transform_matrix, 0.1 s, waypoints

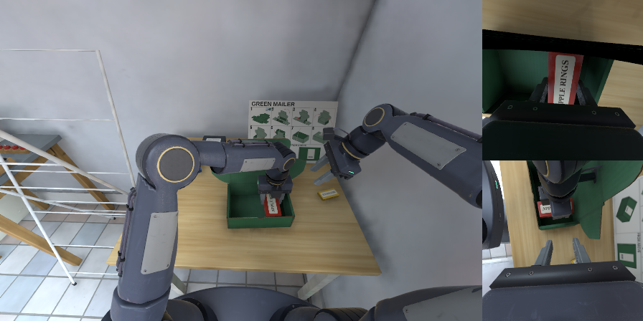R 432 -220 1021, 13 38 -92, 99 -1 14, 40. L 437 -96 866, 0 0 -100, 7 -100 0, 54. Base. Camera 55 2 1430, 73 3 -69, 4 -100 0
right matrix: -0.049 0.990 0.134 0.432 0.926 -0.006 0.378 -0.220 0.375 0.143 -0.916 1.021; gripper: 0.040
left matrix: 0.998 0.070 -0.005 0.437 0.070 -0.998 0.005 -0.096 -0.004 -0.005 -1.000 0.866; gripper: 0.054
base: 0.000 0.000 0.000

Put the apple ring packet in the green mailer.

right matrix: -0.049 0.990 0.136 0.432 0.928 -0.005 0.373 -0.219 0.370 0.144 -0.918 1.020
left matrix: 1.000 0.001 0.004 0.437 0.001 -1.000 -0.003 -0.095 0.004 0.003 -1.000 0.847; gripper: 0.045
base: 0.001 0.000 0.000
